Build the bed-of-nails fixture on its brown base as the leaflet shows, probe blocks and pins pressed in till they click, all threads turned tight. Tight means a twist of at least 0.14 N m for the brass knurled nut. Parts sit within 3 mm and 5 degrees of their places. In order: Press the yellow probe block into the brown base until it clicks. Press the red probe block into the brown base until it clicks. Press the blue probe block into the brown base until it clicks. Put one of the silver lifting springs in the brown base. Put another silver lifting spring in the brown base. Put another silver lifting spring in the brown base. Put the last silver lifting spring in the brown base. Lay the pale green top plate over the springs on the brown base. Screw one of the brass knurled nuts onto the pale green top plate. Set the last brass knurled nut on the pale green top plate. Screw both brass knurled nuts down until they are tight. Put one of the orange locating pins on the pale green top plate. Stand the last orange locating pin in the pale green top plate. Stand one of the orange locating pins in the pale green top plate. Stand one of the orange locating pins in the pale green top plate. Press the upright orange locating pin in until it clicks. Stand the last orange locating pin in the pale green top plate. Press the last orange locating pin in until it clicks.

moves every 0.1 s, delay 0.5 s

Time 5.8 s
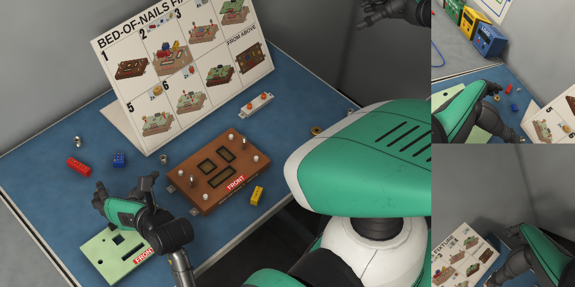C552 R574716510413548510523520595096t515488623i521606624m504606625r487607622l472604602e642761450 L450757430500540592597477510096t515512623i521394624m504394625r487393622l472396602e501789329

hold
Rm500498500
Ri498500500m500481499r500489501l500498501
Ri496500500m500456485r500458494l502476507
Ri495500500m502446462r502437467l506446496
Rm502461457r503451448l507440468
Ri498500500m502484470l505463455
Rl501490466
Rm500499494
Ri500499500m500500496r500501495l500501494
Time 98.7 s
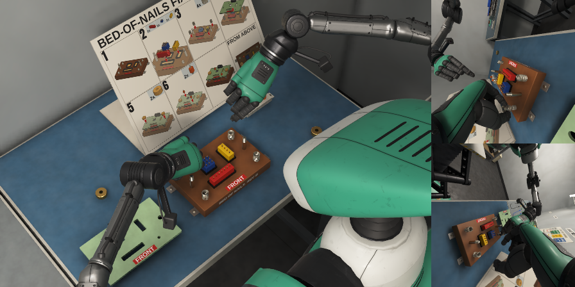C552 R509752473458590514462496408021t515522624i515573625m506543574r490540566l479539559e618714483 L477771448478583551410503457003t516467624i516442625m507455563r489457556l478458551e446725334

L500505499
L500505499
L500505500
L500504500
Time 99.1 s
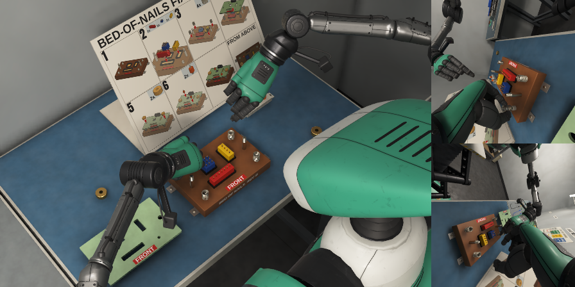C552 R509752473458590514462496408021t515522624i515573625m506543574r490540566l479539559e618714483 L477771448479584550410503457003t516467624i516442625m507455563r490457556l478458551e446726335

L500503500
hold
hold
Lt501491497i501509497
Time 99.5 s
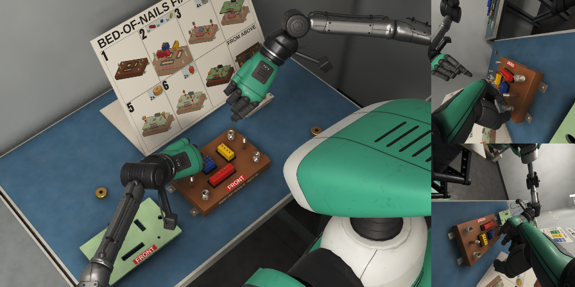C552 R509752473458590514462496408021t515522624i515573625m506543574r490540566l479539559e618714483 L477773448479584550410503457003t516467624i516442626m507455563r490457556l478458551e446727335

Lt500497499i500503499
Lt500501500i500499500
Lt500501500i500499500
Lt500502500i500498500
Lt501502500i500498500
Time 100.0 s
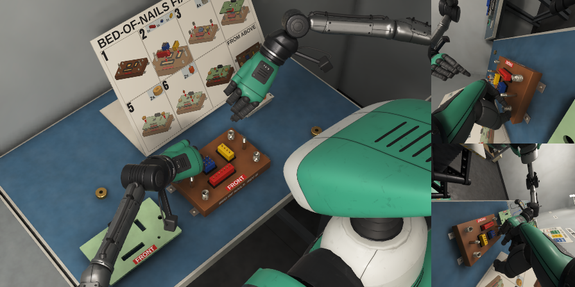C552 R509752473458590514462496408021t515522624i515573625m506543574r490540566l479539559e618714483 L477774448479584550410503457003t516467624i516442626m507455563r490457556l478458551e446727335

Lt501505500i500493500m500500502r500501501l500501501
Lt500510500i499489500m500501505r500500503
Lt499507500m500501504r500501504l501502505
Lm499501507l501501503
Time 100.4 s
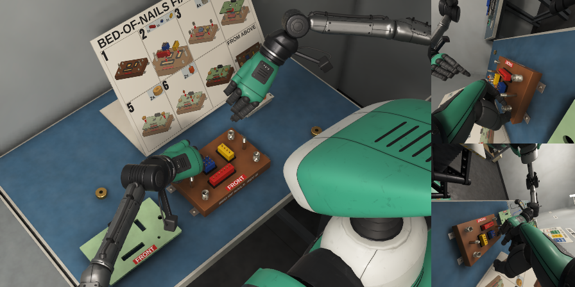C552 R509752473458590514462496408021t515522624i515573625m506543574r490540566l479539559e618714483 L477774448479584550410503457006t515469624i516440626m507455563r490457556l478458551e446727335

Lm499500506r501503504l501501505
Lr500502504l501501504
Lm500500502r500501505l501501504
Lr500500502l500500502
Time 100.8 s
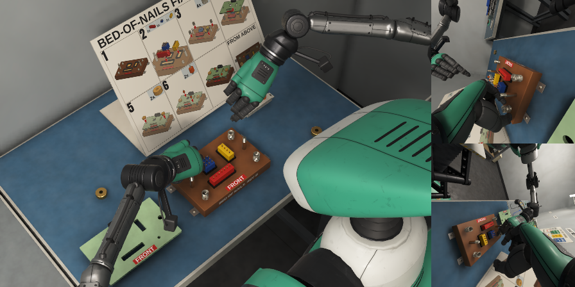C552 R509752473458590514462496408021t515522624i515573625m506543574r490540566l479539559e618714483 L477774448479584550410503457018t516477624i516431626m507456567r490457558l478459552e446727335

Lm500500501r500500502
L500497500
L500494500
L500489500
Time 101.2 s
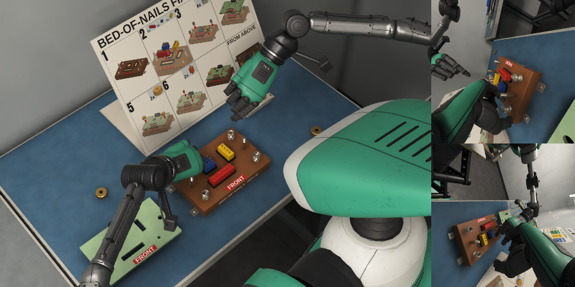C552 R509752473458590514462496408021t515522624i515573625m506543574r490540566l479539559e618714483 L477774448479584550410503457021t515478624i515428626m506457573r490460563l479461558e446727335

L501486500
L501485499
L501485498
L501487498e500492500
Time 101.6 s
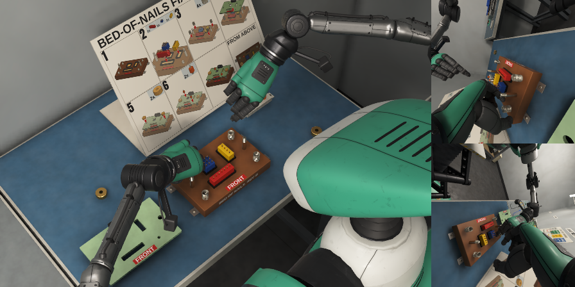C552 R509752473458590514462496408021t515522624i515573625m506543574r490540566l479539559e618714483 L477774448479584550410503457021t515478624i515428626m506457574r490460566l478461559e446727335

L501490498e500493500
L500494499e500497500
L500498499e500499500
hold
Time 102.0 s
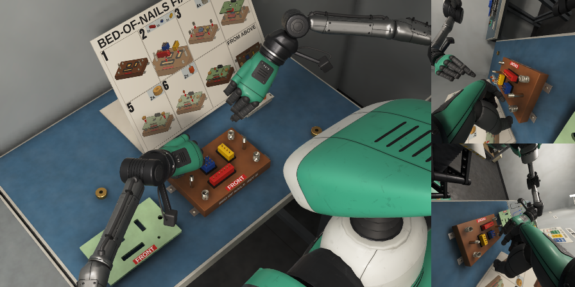C552 R509752473458590514462496408021t515522624i515573625m506543574r490540566l479539559e618714483 L477768448479584550410503457021t515478624i515428626m506457574r490460566l478461559e446725335

hold
Lt500501500i500498500m500500501
Lt500508501i501490501m499499512
Lt500520501i503479501m499486534
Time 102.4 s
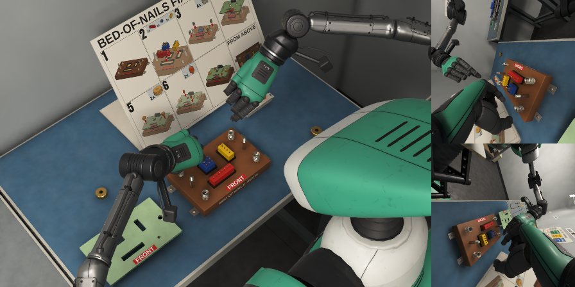C552 R509752473458590514462496408021t515522624i515573625m506543574r490540566l479539559e618714483 L478765448479584550410503457021t515478624i515428626m506457574r490460566l478461559e446723335

Lt500528500i506474500m499456547
Lt500525497i505481498m501443535
L500499500t500515497i505488497m501457514
Lm501476501
hold
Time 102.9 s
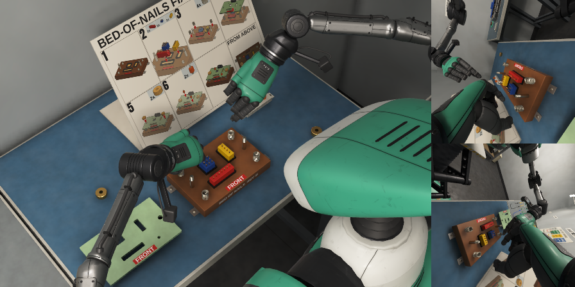C552 R509752473458590514462496408021t515522624i515573625m506543574r490540566l479539559e618714483 L478765447479584550410503457029t515483625i516421627m505457582r490460566l478461559e446723334

Li501499500
hold
hold
hold
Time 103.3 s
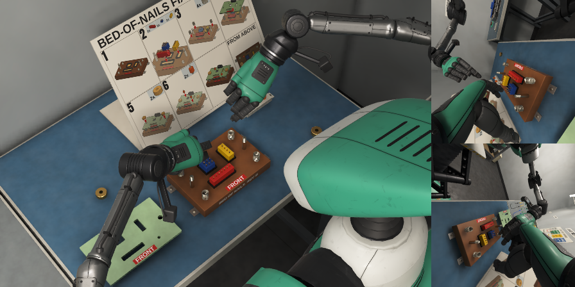C552 R509752473458590514462496408021t515522624i515573625m506543574r490540566l479539559e618714483 L478764448479584550410503457096t515511623i522396625m506401625r490460566l478461559e446723334

R507500507t500499500 L500487499500499499500t500492501i500506501m500503500
R514500514 L498476499500497499500t500487501i500512501m500509500
R517499518 L495478496499492497500t500484501i500515501m500513500
R518499519 L492487493499486495500t500486500i500512500m500513500
R517499519 L490496490499483494500t500486500i500512500m500513500
